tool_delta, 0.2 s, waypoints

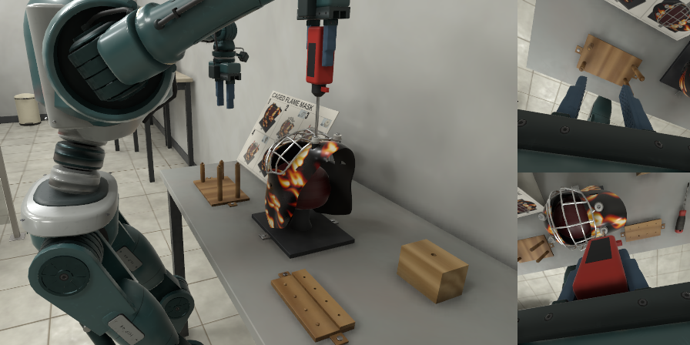R 123 57 797, 2 100 0, 43 -1 -90, 42. L -98 218 1176, 1 100 0, 59 0 -81, 46. Base. Camera 489, 1 35 94, 100 -2 0

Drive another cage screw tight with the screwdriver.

R505491480501500503490 L500500501500499501500 B500500500
